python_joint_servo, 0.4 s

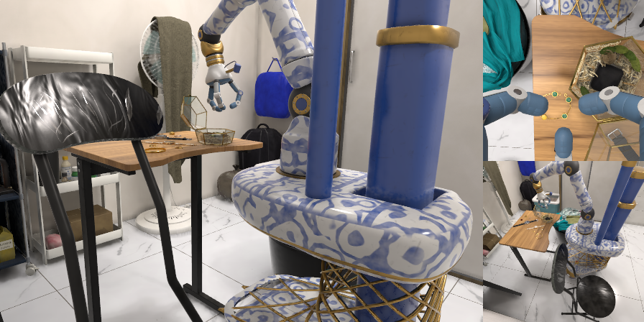R joints -6 21 -20 95 1 79 -74, 445 -90 791, -26 -5 -96, 47 87 -17, 33, tips 0 -25 132, 21 12 133, -21 12 133. Torso joints 273. Base. Camera -406 757 875, 66 -72 -21, -74 -68 2
arm.servo_j([-0.097, 0.363, -0.340, 1.662, 0.011, 1.384, -1.296])
arm.gripper.move(0.033)
arm.move_thumb(0.000, -0.025, 0.132)
arm.move_index(0.021, 0.012, 0.133)
arm.move_middle(-0.021, 0.012, 0.133)
torso.move(0.273)
base.move(0.000, 0.000, 0.000)

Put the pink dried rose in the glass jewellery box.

arm.servo_j([0.010, 0.584, -0.397, 1.369, 0.124, 1.384, -1.286])
arm.gripper.move(0.034)
